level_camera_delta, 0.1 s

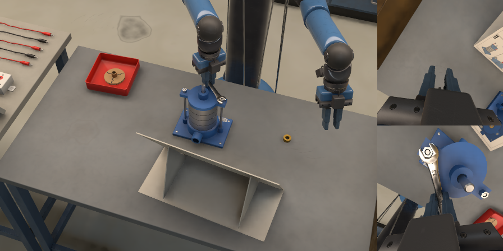R 46 1242 1144, -1 100 0, -89 0 -45, 12. L 408 1233 954, 3 94 -34, -100 0 -9, 22. Base. Camera 1426, -1 79 61, 100 1 0

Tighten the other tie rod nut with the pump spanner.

R504500502500507499488 L500500500 B500500500
